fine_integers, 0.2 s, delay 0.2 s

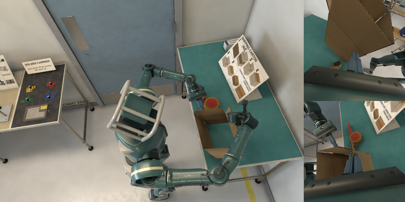R 548 69 311, -8 64 -76, 99 0 -10, 3. L 419 192 196, 20 -81 -56, -97 -24 0, 0. Base. Camera 144 -478 1468, -3 53 -85, 99 -13 -11
54780,6902,31123,-18155,-17488,-5618,263,41945,19215,19553,18513,-14584,9888,0,0,0,0

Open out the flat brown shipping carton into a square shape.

58948,6109,28254,-18281,-17911,-6208,0,41891,19342,19556,18506,-14623,9824,0,-5,0,0
